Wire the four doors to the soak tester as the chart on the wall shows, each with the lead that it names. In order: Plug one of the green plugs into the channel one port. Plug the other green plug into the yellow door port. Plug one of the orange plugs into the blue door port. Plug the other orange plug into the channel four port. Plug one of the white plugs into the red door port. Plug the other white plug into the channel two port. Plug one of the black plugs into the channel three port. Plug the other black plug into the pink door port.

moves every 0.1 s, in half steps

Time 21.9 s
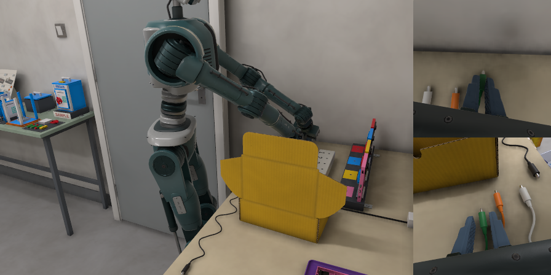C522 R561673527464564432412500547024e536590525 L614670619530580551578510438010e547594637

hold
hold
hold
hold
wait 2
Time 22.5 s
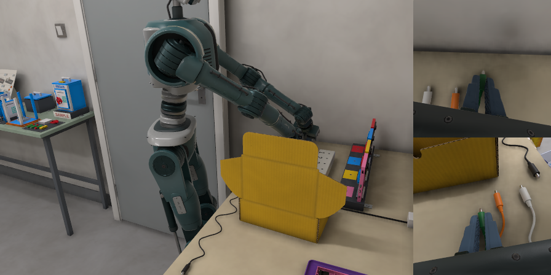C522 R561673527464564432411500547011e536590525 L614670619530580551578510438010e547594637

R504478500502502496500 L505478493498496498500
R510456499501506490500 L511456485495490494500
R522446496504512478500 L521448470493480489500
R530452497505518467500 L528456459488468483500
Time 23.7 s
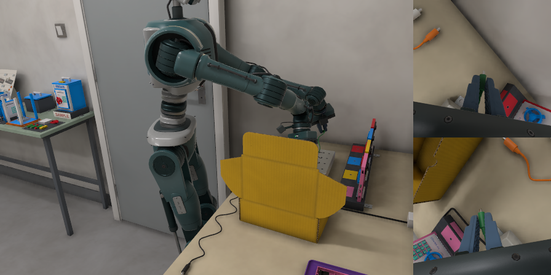C522 R584655527499589454458541581011e546573498 L625648599535586538592460506010e551590630

R553488505514526456500 L507476471473462474500
R555488505514526458500 L507478469473462474500
R555488505514526458500 L507480471473462474500
R555490505516526460500 L507480473471462475500
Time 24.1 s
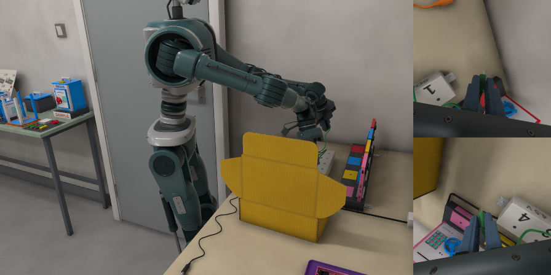C522 R595653528518590461487541590011e545572494 L626643593540586531577450539010e550592629

R555492505516524462500e497498488 L508480475472462477500
R555492503516524462500e499498492 L506480475470462477500
R555492505519522464500e499500494 L508478475470462477500
R555494505519522466500 L506480479470460477500
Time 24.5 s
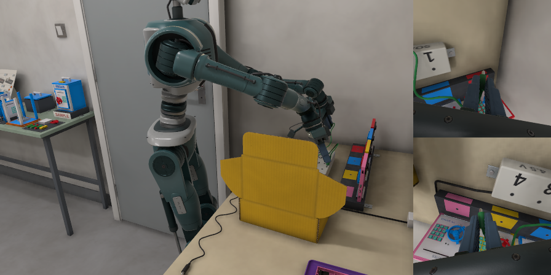C522 R606651529535588468512529595011e545572492 L628639588547585524554451568010e548594629

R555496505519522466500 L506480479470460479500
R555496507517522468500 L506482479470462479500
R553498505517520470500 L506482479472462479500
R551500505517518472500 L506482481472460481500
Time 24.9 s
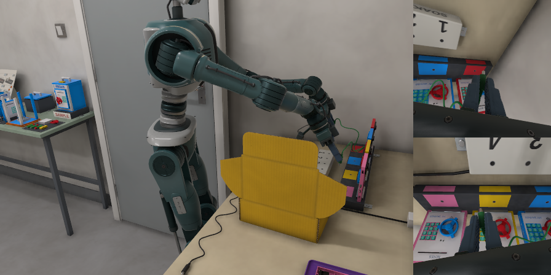C522 R618650530550582472532512594011e544575494 L629635584553583519525463589010e546597627

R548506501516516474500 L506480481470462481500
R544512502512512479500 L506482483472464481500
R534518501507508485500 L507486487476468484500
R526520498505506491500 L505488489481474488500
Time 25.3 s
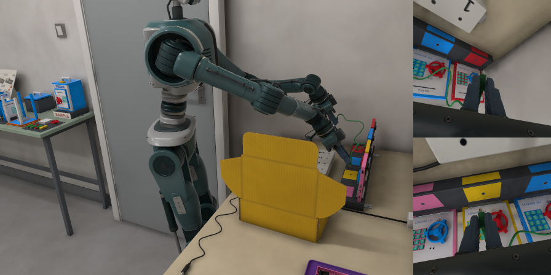C522 R626653531558577474540501592011e544579498 L630631581558580517498480598010e544599623

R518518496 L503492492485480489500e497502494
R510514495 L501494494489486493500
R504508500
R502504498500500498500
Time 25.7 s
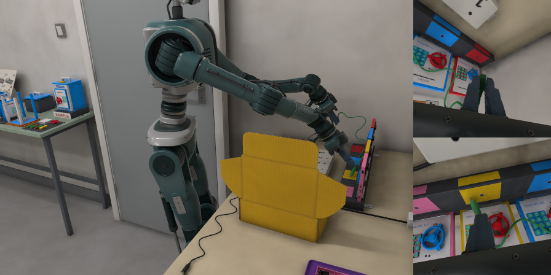C522 R628656530559577474541499591000e543580502 L630630580560578517490487599010e544600622

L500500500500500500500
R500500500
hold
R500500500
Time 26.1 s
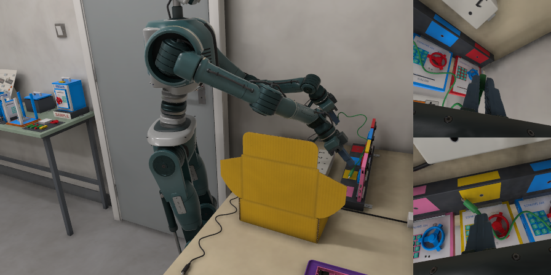C522 R628656530559576474541499591000e543580502 L630630580560578517490487599010e544600622

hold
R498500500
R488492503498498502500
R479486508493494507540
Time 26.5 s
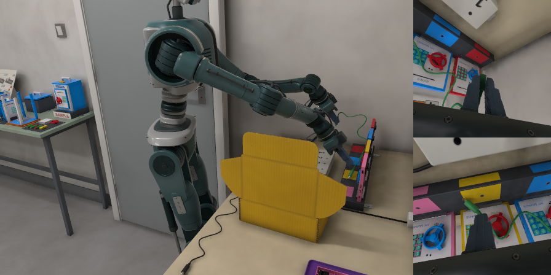C522 R627655530559577474540500592000e543580501 L630630580560578517490487599010e544600622

R474496502485488513540
R474514497476480520540
R477522490472476525536
R479520490472476525500
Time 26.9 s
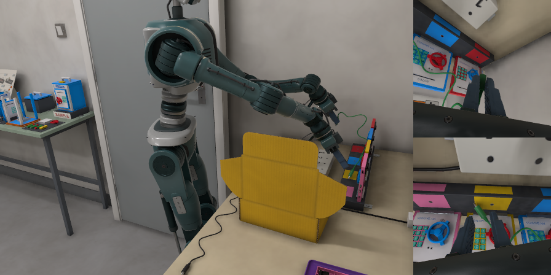C522 R622657529551580469525520595031e544579501 L630630580560578517490487599010e544600622

R485514491480482518500
R491508495485490511500
R496504498493496507500
hold
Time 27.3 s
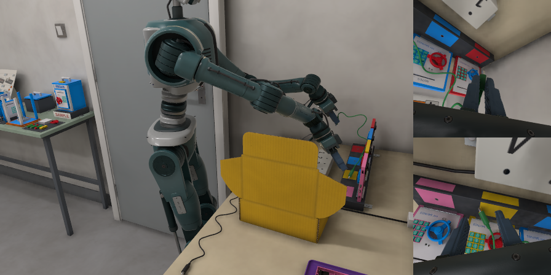C522 R620659529547581465517531594045e544579504 L630630580560578517490487599010e544600622

hold
R508506495504500504500
R517510490507500507500
R521514490507500507500
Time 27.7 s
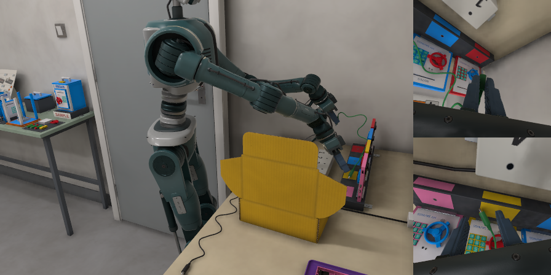C522 R622660527545583467516529594045e544580505 L630630580560578517490487599010e544600622

R519512490507502507500
R515508493507502505500
R512504495504500504500
R506504497502500502500
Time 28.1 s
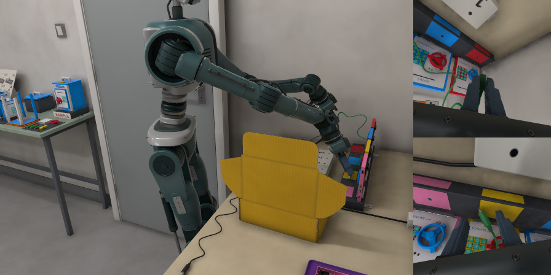C522 R625662526541586470515526595045e544581509 L630630580560578517490487599010e544600622

R504502498502500502500
hold
hold
hold
R500500500500500500460
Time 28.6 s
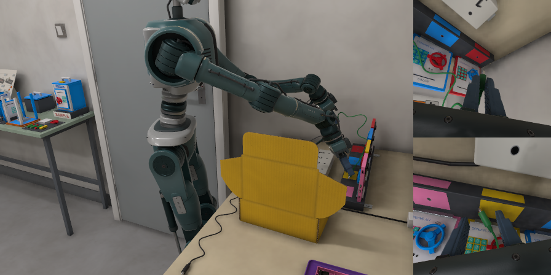C522 R625662526541587471515525596045e544581510 L630630580560578517490487599010e544600622

R500500500500500500460
R500500500500500500460
hold
hold
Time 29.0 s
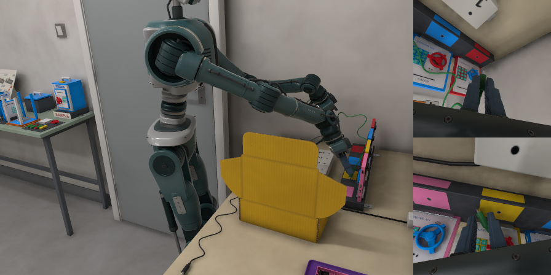C522 R625662526541587471515525596014e544581510 L630630580560578517490487599010e544600622

hold
hold
hold
hold
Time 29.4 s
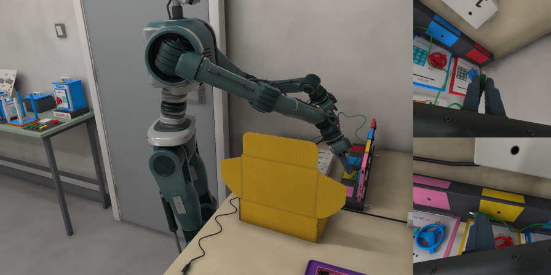C522 R625662526541587471515525596000e544581510 L630630580560578517490487599010e544600622

hold
hold
R496486502 L500484496
R488470505 L497468494
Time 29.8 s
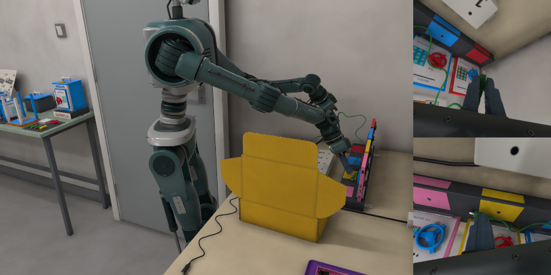C522 R625661526541587471515525596000e544580509 L630629580560578517490487599010e544600622

R482454502500500498500e508468441 L497450492
R474446497502500496500 L499444494500502500500
R464442477503502492500 L506440499500504500500
R454444458505502489540 L509444507500506500500
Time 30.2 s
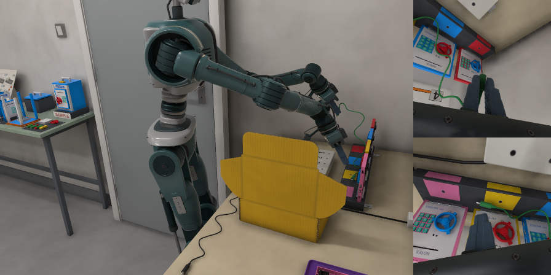C522 R620650525544585472516523596000e545574494 L630618579560578516491487599010e546597622

R448450443507502485540 L511452511500508498500
R448454437509504485540 L507460507502510496500
R448452435507508485535 L495464494503512494500
R450446438507512485500e456470414 L484464477505514493500
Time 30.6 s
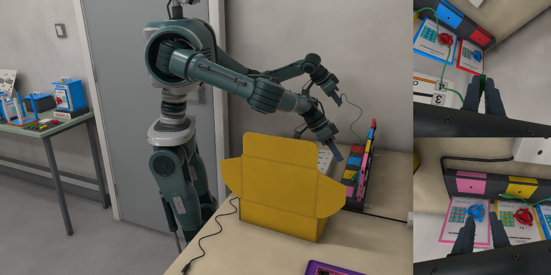C522 R609640513552582475521517596029e537569471 L631609580563577512498486599010e548595624

R450446440509516487500e455470424 L470468463505518491500
R450448442509518489500e453474432 L463470453507518491500
R453454446509520489500e454480444 L461474451507518491500
R459460454507518489500 L465478451507516491500
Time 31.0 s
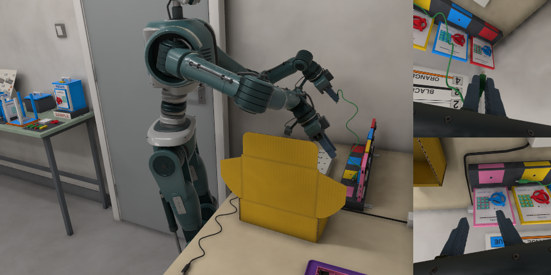C522 R598629501556579473534508594046e527563457 L624603571569572508509481598010e547596623

R466468461505516491500 L468482459507514491500
R471474469505512493500 L472486464505512493500
R480480478506510495500 L479490472504510496500
R486486483 L484492479502506496500
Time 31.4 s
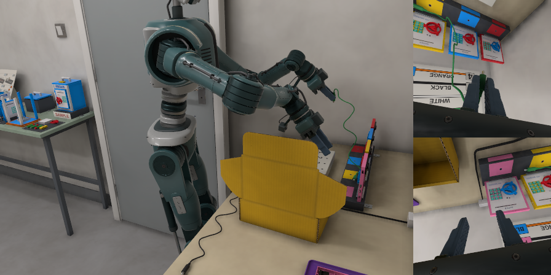C522 R592623494557577471543502590046e520561450 L618599563573568504516477596010e547596621

R493492491500504498500 L491496491502504498500
R498498496500502500500
hold
L502500500
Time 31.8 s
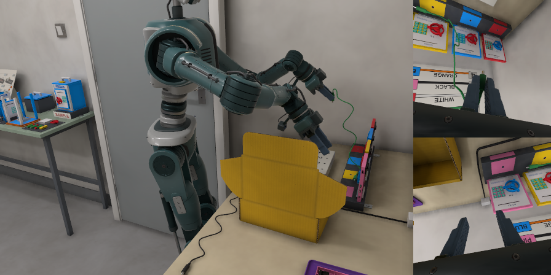C522 R591623493557577471544501590046e519561449 L617599562574567503518476595010e547596621

R500500500
L500498498
L498488496500502498500
L497478492500504498500
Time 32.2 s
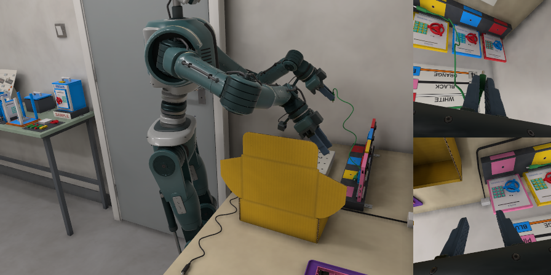C522 R591623493557577471544502590046e519561449 L617598562574567503518476595010e547596621

L495470490500506498500
R500498498 L493464489500506496500e512486501
L491456485499508494500
R498498496 L486450483499512494500
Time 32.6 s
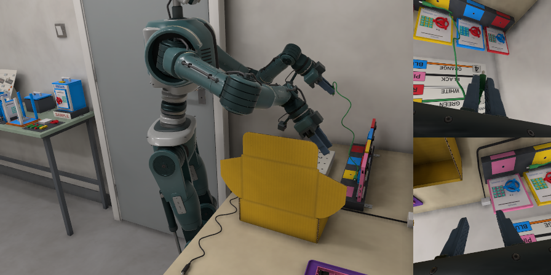C522 R591622493557577471544502590046e519561449 L615591560576565499522475594010e549593621

R497496494 L480444480499514494500
R497494492 L476442478499516492500
R495492492 L467444475499518490500
R495492490 L461446476501520490500
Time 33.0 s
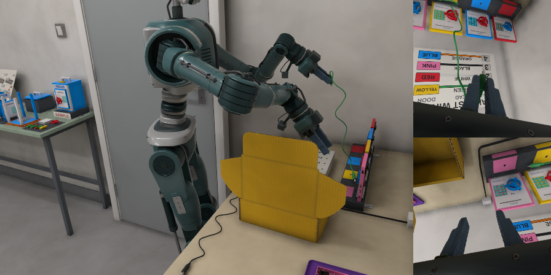C522 R590621492557577471544502590046e518560448 L610579555579560490531474591010e551591620

R495490486 L454452478501522488500
R494490484 L448460479501522488500
R493490485 L440470484499522490500
R493490487 L436476486499520490500
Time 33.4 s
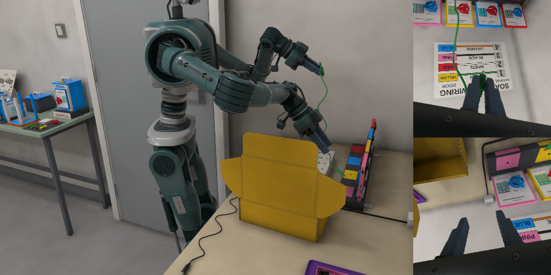C522 R589619489557577471544502590046e515559446 L599570551581554478543471586010e551591620

R495490488 L437486492501520490500
R497492490 L441492496501518490500e494508519
R497494492 L446496499499516492500
R497496494 L450498501499514494500
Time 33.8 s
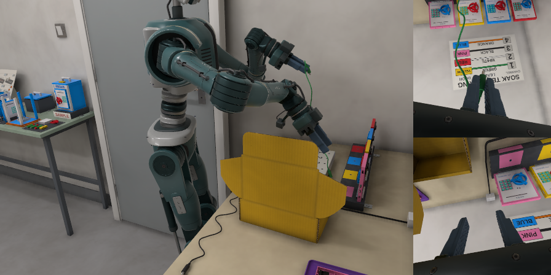C522 R588618487557577471544502590046e513558444 L586568550581548467551467579010e549593624

R500498496 L456502502500510496500
R500498496 L462502504500506496500
L468504503
L474504502
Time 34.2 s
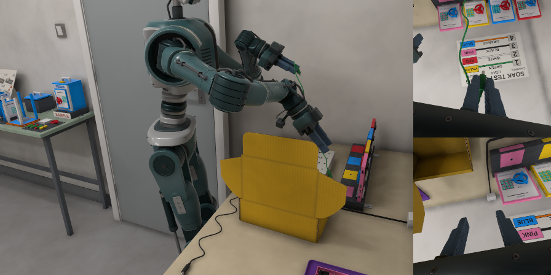C522 R588617486557577471544502590046e512557444 L578569551581545463555466577010e548595625

L480502502
L484500504
hold
hold
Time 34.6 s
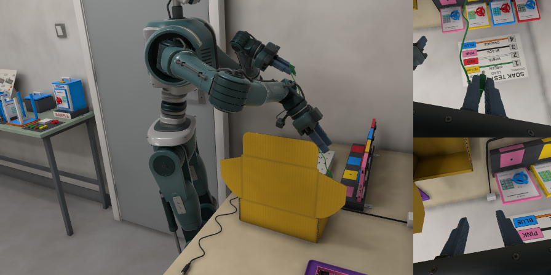C522 R588617486557577471544502590046e512557444 L575569552581546463554466577010e547596625

hold
hold
hold
hold
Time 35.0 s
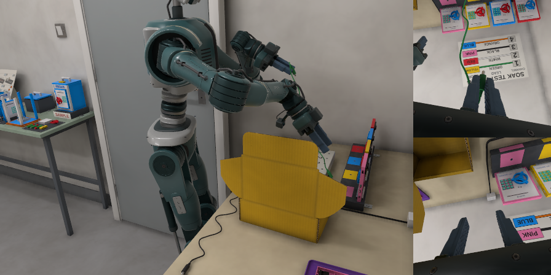C522 R588617486557577471544502590046e512557444 L575569552581546463555466577010e547596625

hold
hold
hold
hold
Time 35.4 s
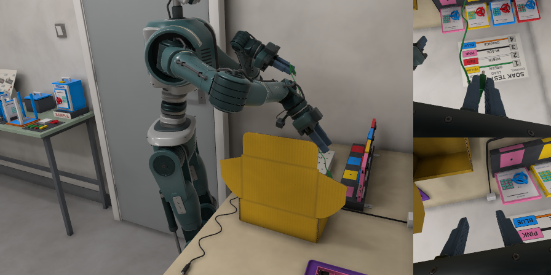C522 R588617486557577471544502590046e512557444 L575569552581546463555466577010e547596625

hold
hold
hold
hold
